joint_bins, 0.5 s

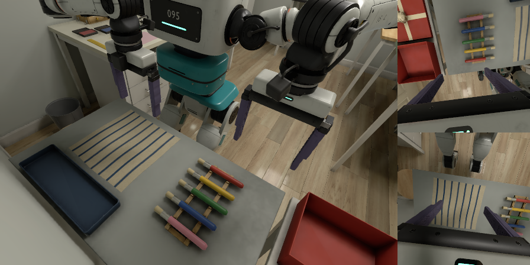R joints 97 5 -81 96 -82 99 -88, 369 47 155, 0 0 -100, 0 100 0, 128. L joints 9 114 -1 116 115 -87 23, 333 424 188, 0 0 -100, 0 -100 0, 128. Torso joints 281. Base. Camera 671 448 523, -60 -37 -71, -57 82 6

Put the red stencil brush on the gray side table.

128 128 128 128 128 128 128 255 158 117 98 131 122 125 108 255 128 128 128 128
